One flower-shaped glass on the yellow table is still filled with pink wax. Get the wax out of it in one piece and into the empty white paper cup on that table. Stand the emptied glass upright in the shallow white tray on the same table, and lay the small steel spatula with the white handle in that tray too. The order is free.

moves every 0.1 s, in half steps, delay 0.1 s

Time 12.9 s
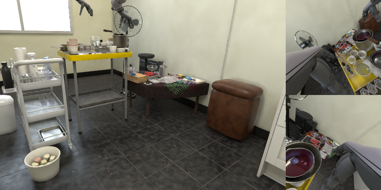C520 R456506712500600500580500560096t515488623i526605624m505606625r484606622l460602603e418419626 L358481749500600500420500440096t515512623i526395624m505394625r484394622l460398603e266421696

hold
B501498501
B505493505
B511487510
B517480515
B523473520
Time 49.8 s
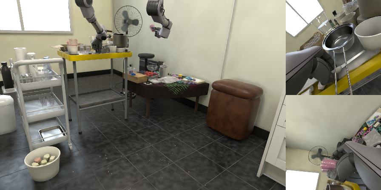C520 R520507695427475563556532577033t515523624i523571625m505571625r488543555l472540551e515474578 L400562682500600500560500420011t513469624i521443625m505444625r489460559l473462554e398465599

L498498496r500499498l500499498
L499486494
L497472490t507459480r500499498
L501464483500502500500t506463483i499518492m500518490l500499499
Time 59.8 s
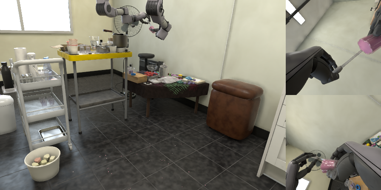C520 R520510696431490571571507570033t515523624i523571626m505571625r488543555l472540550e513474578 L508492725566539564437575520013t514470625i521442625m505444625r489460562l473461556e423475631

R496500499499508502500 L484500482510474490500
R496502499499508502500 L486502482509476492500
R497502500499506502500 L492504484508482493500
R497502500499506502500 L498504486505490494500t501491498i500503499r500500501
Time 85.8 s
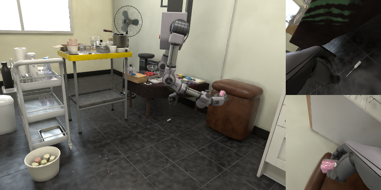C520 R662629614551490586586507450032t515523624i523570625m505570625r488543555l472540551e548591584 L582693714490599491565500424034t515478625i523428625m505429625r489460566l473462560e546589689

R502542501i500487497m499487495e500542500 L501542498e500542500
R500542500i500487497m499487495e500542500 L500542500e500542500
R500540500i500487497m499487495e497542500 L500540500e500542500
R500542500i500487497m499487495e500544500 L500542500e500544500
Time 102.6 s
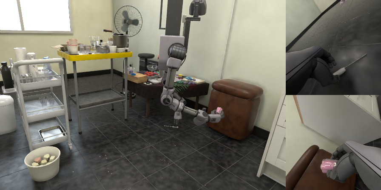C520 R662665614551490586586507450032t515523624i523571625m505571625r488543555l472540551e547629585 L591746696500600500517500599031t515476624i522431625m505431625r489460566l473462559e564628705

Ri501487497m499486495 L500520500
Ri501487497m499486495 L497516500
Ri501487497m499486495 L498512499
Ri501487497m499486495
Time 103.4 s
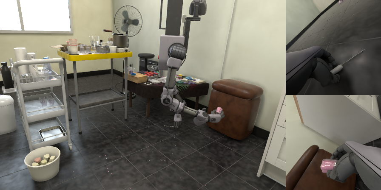C520 R662665614551490586586507450032t515523624i523571625m505571625r488543555l472540551e547629585 L592750696500600500517500598030t516475624i522431625m505430625r489460566l473462559e571628703

Ri501487497m499486495 Li500500501
Ri501487497m499486495
Rt504527491i501487497m499486495 Lt499498500i500502500m500503500
Ri501487497m499486495 Lt499496500i500504500m500505500
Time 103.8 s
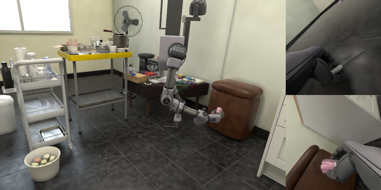C520 R662665614551490586586507450033t514523624i523570625m505571625r488543555l472540551e547629585 L592750696499600500517500598030t515476624i522431625m505430625r489460566l473462559e571628703

Ri501487497m499486495 Li499505500
Ri501487497m499486495 Lt500495500m500505500
Ri501487497m499486495 Lt500494500i499507499m500505500
Ri501487497m499486495 L500504500i499508499m500505500
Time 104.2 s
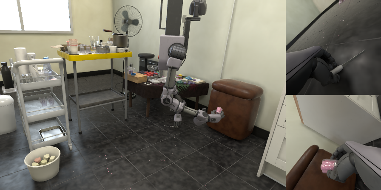C520 R662665614551490586586507450032t514523624i523571625m505571625r488543555l472540551e547629585 L592750695499600500517500598026t515475625i522433626m505436625r489460566l473462559e571628703

Ri501487497m499486495 Lt500493499m500505500
Ri501487497m499486495 Lt500494500i500505500m500505500
Ri501487497m499486495 Lt499500500i500499500m500502500
Ri501487497m499486495 Lt501487496i500506498m500505497r500500499l500500499
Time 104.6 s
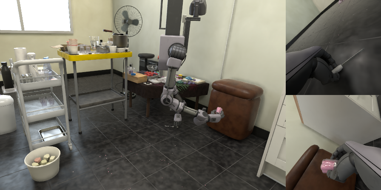C520 R662665615551490586586507450032t514523624i523571625m505571625r488543555l472540551e547629585 L592750696500600501517499598016t515471625i522440626m505441626r489460566l473462559e571628703

Ri501487497m499486495 Lt502472489i499512495m500511494r500500497l500500497
Ri501487497m499486495 Lt505461481i499518492m500516490
Ri501487497m499486495 Lm500515492r500500497
Rt504527492i501487497m499486495 Li499517493m500515492r500500497l500500498
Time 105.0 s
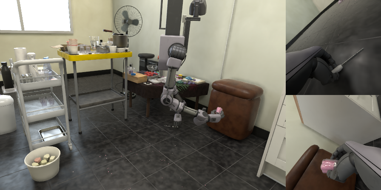C520 R662665615551490586586507450032t514523624i523571625m505571625r488543555l472540551e547629585 L592750697500600501518499598011t515469624i521442624m505443624r489460563l473462557e571628703

Ri501487497m499486495 Ll500500498
Ri501487497m499486495 Lr500500497l500500498
Ri501487497m499486495 Lm500515493r500499497l500500498
Rt504527491i501487497m499486495
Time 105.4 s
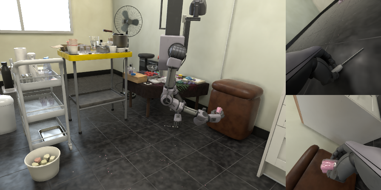C520 R662665615551490586586507450033t515523624i523571625m505571625r488543555l472540551e547629585 L592750697500600501518499598011t515469624i521443624m505443623r489460560l473462555e571628703

Ri501487497m499486495 Lr500499498l500499498
Ri501487497m499486495
Ri501487497m499486495 Lr500499498l500499498
R501500496i501487497m499486495 L497498490
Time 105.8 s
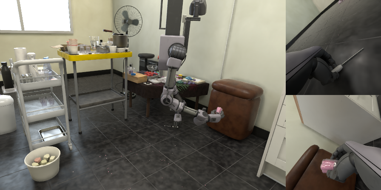C520 R662665615551490586586507450032t515523624i523571625m505571625r488543555l472540551e547629585 L592750697500600501518499598011t515469624i521443624m505444624r488458557l473461553e571628703

R505504497496496499500i501487497m499486495 L499490492
R510506497493494499500i501487497m499486495 L499478494r500499500l500499499
R514508501492494501500i501487497m499486495 L502464501
R515508507492494501500i501487497m499486495 L517456501499496494500
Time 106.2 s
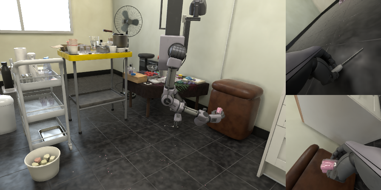C520 R663666614548493587587506452032t515523624i523571625m505571625r488543555l472540551e549629584 L592747695499600500517500598011t515468624i521442624m505443624r488457556l472461551e563628705

R512508507490494500500i501487497m499486495 L546456496495490483500
R513508503490492500500i501487497m499486495 L574458487490486477500
R514508501492494501500i501487497m499486495 L590462479490484474500
R517508501493494499500i501487497m499486495 L597462474488482473500
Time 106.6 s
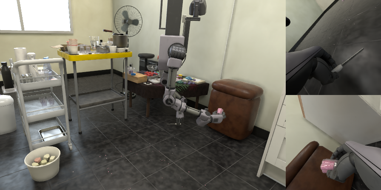C520 R665668615545498589589503455032t515523624i523571625m505571625r488543555l472540551e552629584 L600739694509600497512502599011t515468624i521442624m505443624r488457556l472460551e556626708

R516506502491494498500i501487497m499486495 L595460473487484472500
R513508503490492500500i501487497m499486495 L591456472485484473500
R510508503492494501500i501487497m499486495 L590450469485484473500
R509506502494496501500i501487497m499486495 L586448468486484476500
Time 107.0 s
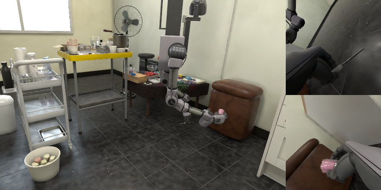C520 R668670616540504592592500460032t515523624i523571625m505571625r488543555l472540551e557629583 L623729687530595490499511599011t515468624i521442624m505443624r488457556l472460551e557626710

R504502501i501487497m499486495 L586446465486486476500
Ri501487497m499486495 L583442466484486478500
R500500500i501487497m499486495 L581438464483486476500
Ri501487497m499486495 L577436466484486478500
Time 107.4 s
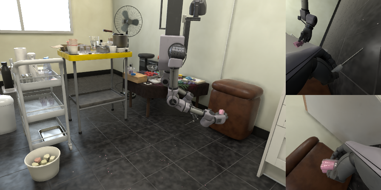C520 R669671616539506592592499461032t515523624i523571625m505571625r488543555l472540551e558629583 L641717680547587484492522597011t515468624i521442624m505443624r488457556l472460551e559626710

Ri501487497m499486495 L576434465483488479500
Ri501487497m499486495 L575430462482488478500
Ri501487497m499486495 L570430463482488481500
Ri501487497m499486495 L568424465482488481500
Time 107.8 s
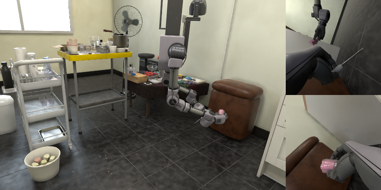C520 R669671616539506592592499461032t515523624i523571625m505571625r488543555l472540551e558629583 L656704673559578480488533593011t515468624i521442624m505443624r488457556l472460551e561626709

Ri501487497m499486495 L566422465482488481500
Ri501487497m499486495 L563422465479488481500
Ri501487497m499486495 L561418464479490481500
Ri501487497m499486495 L559416467481490482500
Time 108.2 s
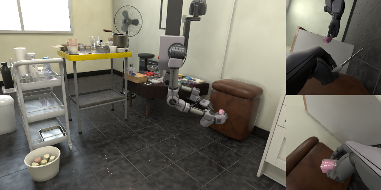C520 R669671616539506592592499461032t515523624i523571625m505571625r488543555l472540551e558629583 L670688666571566476485547587011t515468624i521442624m505443624r488457556l472460551e563627706

Ri501487497m499486495 L555414469481490482500
Ri501487497m499486495 L552410469478490483500
Ri501487497m499486495 L549410470478492483500
Ri501487497m499486495 L548408471480492484500
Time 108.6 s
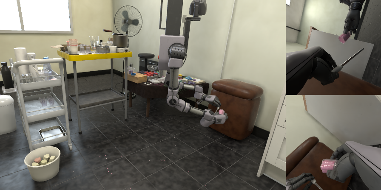C520 R669671616539506592592499461032t515523624i523571625m505571625r488543555l472540551e558629583 L682669659580553473486561578011t515468624i521442624m505443624r488457556l472460551e567628704

Ri501487497m499486495 L542410472480492484500
Ri501487497m499486495 L532424469481494485500
Ri501487497m499486495 L512458461487496490500
Rt503527492i501487497m499486495 L497484462492496494500
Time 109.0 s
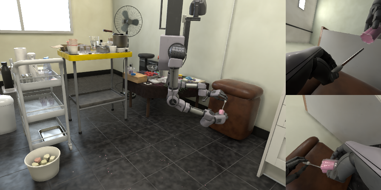C520 R669671616539506592592499461032t515523624i523571625m505571625r488543555l472540551e558629583 L691651653587540470489573568011t515468624i521442624m505443624r488457556l472460551e570629700

Ri501487497m499486495 L489504469
Ri501487497m499486495 L489510479
Ri501487497m499486495 L495508491
Ri501487497m499486495 L498502499
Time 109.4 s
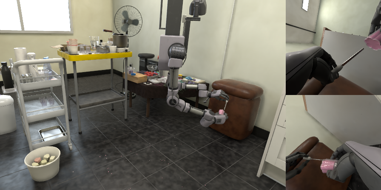C520 R669671616539506592592499461033t515523624i523571625m505571625r488543555l472540551e558629583 L690650646588537471490576565011t515468624i521442624m505443624r488457556l472460551e569629694

Ri501487497m499486495
Rt503527491i501487496m499486494
Ri501487496m499486494
Ri501487497m499486495
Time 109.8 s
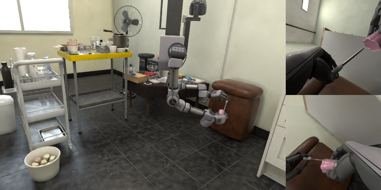C520 R669671616539506592592499461032t515523624i523571625m505571625r488543555l472540551e558629583 L689650646588537470490576565011t515468624i521442624m505443624r488457556l472460551e569629693

Ri501487497m499486495 L501502498499500502500
Ri501487497m499486495 L501506498499498507500
Ri501487497m499486495 L501508496501496511500
Ri501487497m499486495 L501510493502494514500
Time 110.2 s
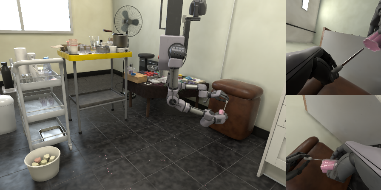C520 R669671616539506592592499461032t515523624i523571625m505571624r488543555l472540551e558629583 L689651646588538471489576565011t515468624i521442624m505443624r488457556l472460551e569630693

Ri501487497m499486495 L499510492501494511500
Ri501487497m499486495 L499506492499494507500
Ri501487497m499486495 L498504493
Ri501487497m499486495 L497504495
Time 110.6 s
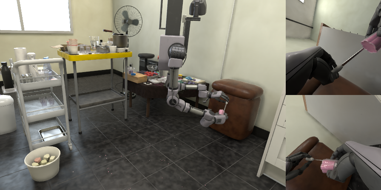C520 R669671616539506592592499461032t515523624i523571625m505571624r488543555l472540551e558629583 L689653644585545474480574564011t515468624i521442624m505443624r488457556l472460551e567630687

Ri501487497m499486495 L497504495
Ri501487497m499486495
Ri501487497m499486495
Ri501487497m499486495
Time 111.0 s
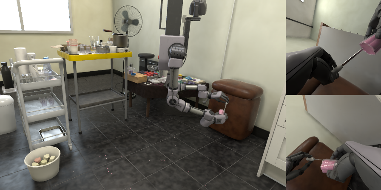C520 R669671616539506592592499461032t515523624i523571625m505571624r488543555l472540551e558629583 L689653643585545475480574564011t515468624i521442624m505443624r488457556l472460551e566630686

Ri501487497m499486495
Ri501487497m499486495 L502500497502502501500
Ri501487497m499486495 L505500491505508504500
R501500498498498499500i501487497m499486495 L509500482508512503500
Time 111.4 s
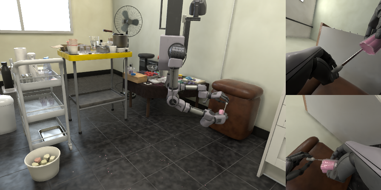C520 R669671616539506592592499461032t515523624i523571625m505571624r488543555l472540551e558629583 L689654643585546474480574565011t515468624i521442624m505443624r488457556l472460551e566630685

R502500497498496499500i501487497m499486495 L514498478511516506500
R505500497500494497500i501487497m499486495 L517498478514520508500
R504500498498492496500i501487497m499486495 L518494481514520508500
R504498498498490496500i501487497m499486495 L516494482515520507500
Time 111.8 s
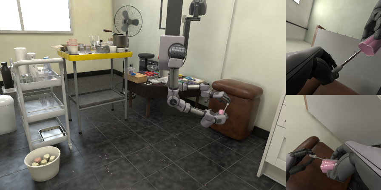C520 R670671616536506593593498464032t515523624i523571625m505571624r488543555l472540551e560629582 L691654638579552468486567573011t515468624i521442624m505443624r488457556l472460551e573629682

R504500498498490496500i501487497m499486495 L516492482513518505500
R502500497500492497500i501487497m499487495 L515492481515516504500
R501500498500492497500t503532489i500485497m499485495 L514492478513516503500t505464483i499518492m500514493
R500502500498492499500t503536486i500483496m499483494 L513494480510514503500
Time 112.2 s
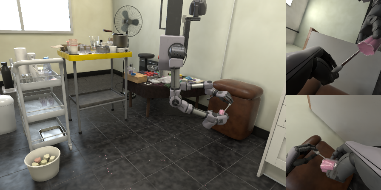C520 R670671615531506595595495469033t516523624i523571625m505570624r488543555l472540551e563629580 L694652635573558464492559580011t515468623i521441625m505443625r488457556l472460551e579629679

R502500501497492498500t504540483i500481495m499482493 L512494484508512503500
R502498501498492496500i500481495m499482493 L511494489508512503500i498519491m500516491
R504498501500492497500i500482495m499482493 L510498490508512503500
R504500501500492497500i500482495m499482493 L509498489508512503500
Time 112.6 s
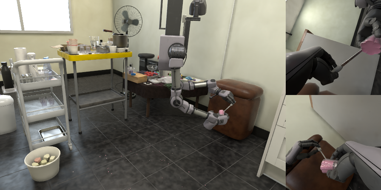C520 R670671615527506596596493473032t514523624i523570625m505570624r488543555l472540551e565629578 L696651631568563462499553585011t514467623i521441625m505442625r488457556l472460551e586628677

R504500498498494499500i500482495m499481493 L509498489508512503500
R504498498498496499500i500482494m499481492 L506498492506510502500
Ri500481494m499481492 L504500495503504502500
Ri500481494m499481492
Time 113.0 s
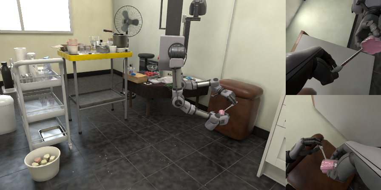C520 R671671615524507597597492477032t514524624i523570625m505570625r488543555l472540551e567629577 L698651630564566460504549587011t514468623i521442624m505442625r488457556l472460551e590627676

Ri500482495m499481492
Ri500482495m499481492
R500500500i500482495m499481492
Ri500482494m499481492
